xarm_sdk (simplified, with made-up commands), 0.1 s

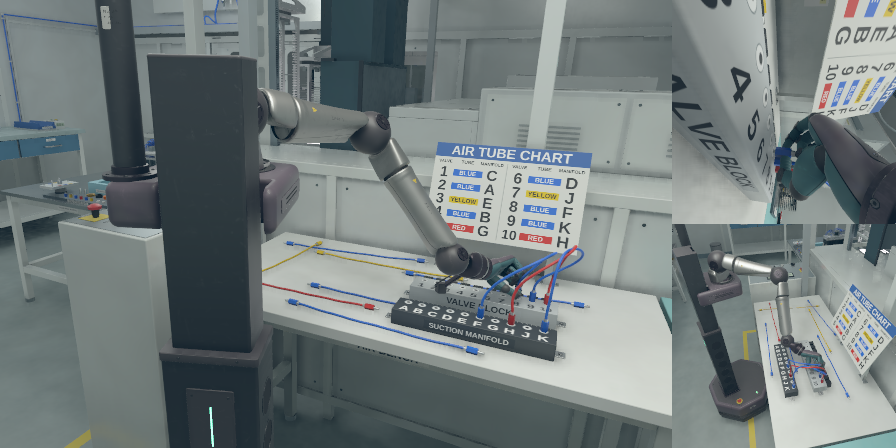R 301 -642 54, -17 -80 -58, 93 -33 18, 0, tips 14 37 105, 18 57 109, 7 45 62, -10 43 56, -22 42 51. Base. Camera -821 -265 554, 95 8 -29, 9 -100 2
arm.set_servo_cartesian([300.6, -641.7, 54.2, 162.9, 52.9, 56.8])
arm.set_gripper_position(0)
arm.move_thumb(14.2, 36.7, 105.5)
arm.move_index(18.3, 57.1, 108.6)
arm.move_middle(6.6, 45.1, 62.4)
arm.move_ring(-10.3, 42.8, 55.8)
arm.move_little(-21.9, 41.7, 51.2)
base.move(0.0, 0.0, 0.0)

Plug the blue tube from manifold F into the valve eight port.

arm.set_servo_cartesian([299.8, -639.4, 43.7, 163.9, 54.1, 57.6])
arm.move_thumb(21.1, 59.0, 90.4)
arm.move_index(24.3, 32.4, 90.3)
arm.move_middle(6.6, 44.9, 62.4)
arm.move_ring(-10.5, 43.0, 55.4)
arm.move_little(-21.2, 40.8, 52.1)
base.move(0.1, -0.1, 0.0)
